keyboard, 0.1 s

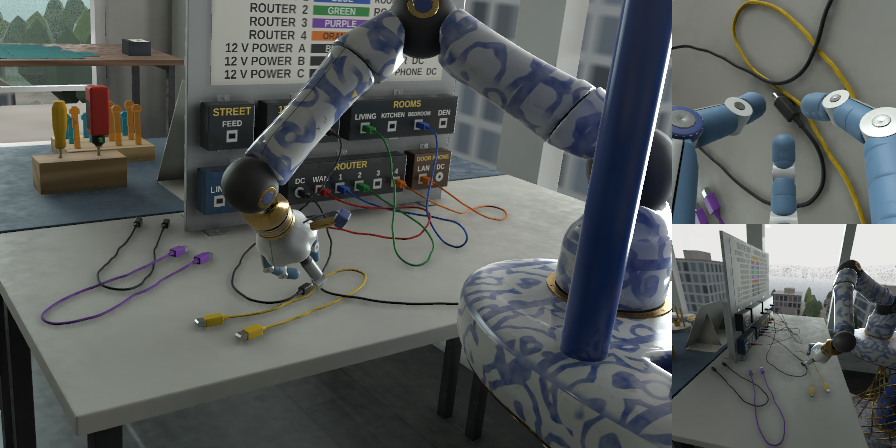R -13 458 1129, 32 70 63, -30 71 -64, 29, tips 0 -23 147, 19 11 147, -20 11 146. Base. Camera 1315, 2 32 95, 100 -7 0

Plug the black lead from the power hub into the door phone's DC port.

> a11 f3 s2
